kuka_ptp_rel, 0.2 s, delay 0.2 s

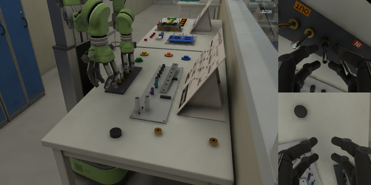R joints 36 -32 85 55 127 138 -88, 378 -416 163, 0 0 -100, -100 2 0, 25, tips 18 -21 147, 18 21 147, -18 21 146, -18 -21 147. L joints -53 -17 30 97 125 141 128, 276 -60 70, 0 0 -100, -64 77 0, 23, tips 18 20 147, 18 -19 147, -18 -15 146, -18 15 146. Torso joints 833. Base. Camera 848 -1028 544, -41 77 -49, 89 45 -3

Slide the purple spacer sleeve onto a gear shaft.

R: PTP_REL {A1 -7.00, A2 -1.59, A3 -1.70, A4 1.34, A5 2.03, A6 -3.29, A7 -3.46}
R: GRIP(25.4)
L: PTP_REL {A1 1.38, A2 -6.22, A3 13.84, A4 -4.72, A5 -8.18, A6 9.18, A7 -12.47}
L: GRIP(28.6)
L: SET_index({index_x 0.0, index_y -1.1, index_z -0.5})
L: SET_middle({middle_x 0.0, middle_y -1.4, middle_z 0.5})
L: SET_ring({ring_x 0.0, ring_y 1.1, ring_z -0.6})
